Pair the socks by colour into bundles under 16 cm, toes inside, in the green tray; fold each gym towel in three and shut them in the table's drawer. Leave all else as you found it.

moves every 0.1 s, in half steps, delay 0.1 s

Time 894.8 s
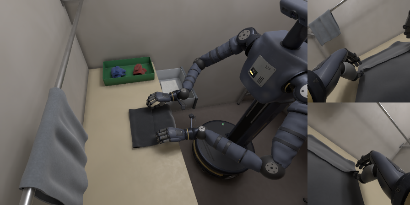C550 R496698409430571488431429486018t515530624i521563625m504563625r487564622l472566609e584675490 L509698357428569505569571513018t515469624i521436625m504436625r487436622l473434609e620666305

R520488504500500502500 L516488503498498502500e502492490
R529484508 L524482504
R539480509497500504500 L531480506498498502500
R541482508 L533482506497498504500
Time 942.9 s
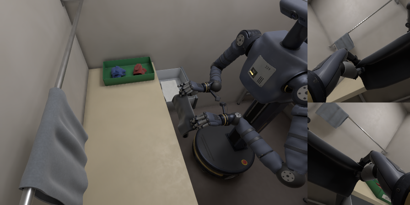C550 R544680417419557486444418489004t516535625i521554626m505554626r488545620l472588610e623691501 L554680368418557494556582511003t521464624i522445627m507448627r488452620l473451609e638670298

hold
hold
hold
hold
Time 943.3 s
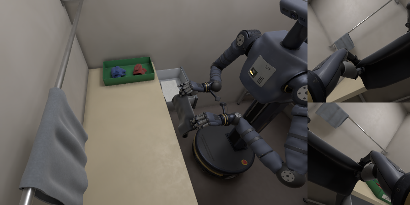C550 R544680417419557486444418489004t516535625i521554626m505554626r488545620l472588610e623691501 L554680368418557494556582511003t521464624i522445627m507448627r488452620l473451609e638670298

hold
hold
hold
hold
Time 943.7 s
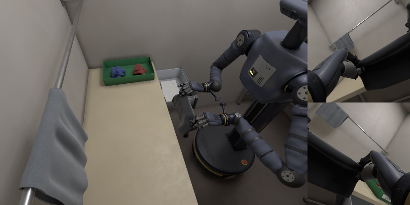C550 R544680417419557486444418489004t516535625i521554626m505554626r488545620l472588610e623691501 L554680368418557494556582511003t521464624i522445627m507448627r488452620l473451609e638670298

hold
hold
hold
hold
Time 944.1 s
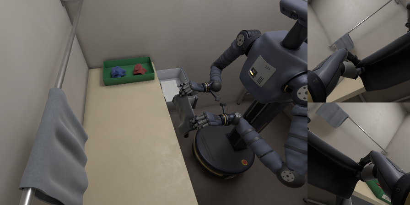C550 R544680417419557486444418489004t516535625i521554626m505554626r488545620l472588610e623691501 L554680368418557494556582511003t521464624i522445627m507448627r488452620l473451609e638670298

hold
hold
hold
hold
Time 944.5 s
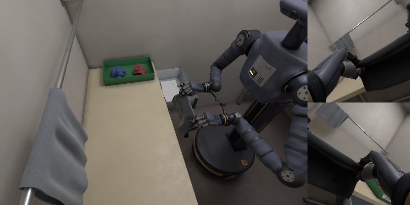C550 R544680417419557486444418489004t516535625i521554626m505554626r488545620l472588610e623691501 L554680368418557494556582511003t521464624i522445627m507448627r488452620l473451609e638670298

hold
hold
hold
hold
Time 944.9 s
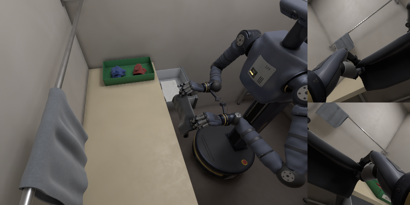C550 R544680417419557486444418489004t516535625i521554626m505554626r488545620l472588610e623691501 L554680368418557494556582511003t521464624i522445627m507448627r488452620l473451609e638670298

hold
hold
hold
hold
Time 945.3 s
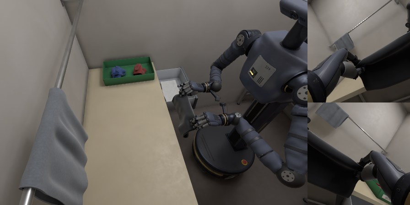C550 R544680417419557486444418489004t516535625i521554626m505554626r488545620l472588610e623691501 L554680368418557494556582511003t521464624i522445627m507448627r488452620l473451609e638670298

hold
hold
B499500497
B498500487
B496500472
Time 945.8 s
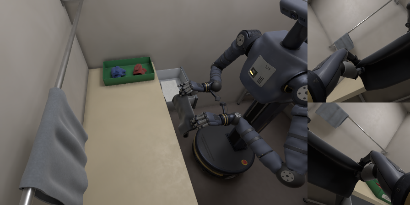C550 R544680418419557487444418489004t516535625i521554626m505554626r488545620l472588610e624691502 L553680369418557495556582510003t521464624i522445627m507448627r488452620l473451609e638670298

R501500504 B493500457
L499498504 B490500446
L502498504 B489501439
B489501434
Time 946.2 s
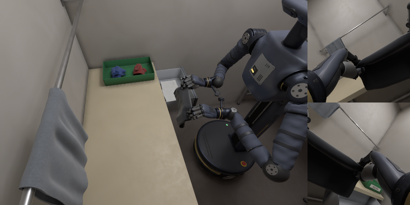C550 R549680437418557499443418498004t515535625i521554626m505554626r488545620l472588610e638691507 L551680386418557507557582502002t522464624i522445627m507448626r488452620l473451609e626670303

B489501433
R500500500 B489501435
L500500500 B490501441
B492501451
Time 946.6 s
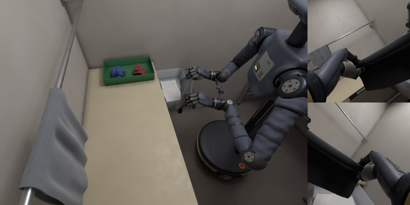C550 R561680461419557516444418509004t515535625i521553626m505554626r488545620l472588610e663691511 L552680411421557524556582490002t522464624i522445626m507449626r488452620l473451609e609670314

B495500463
R498500499i498478490 B497500476
L499500496
R499500498
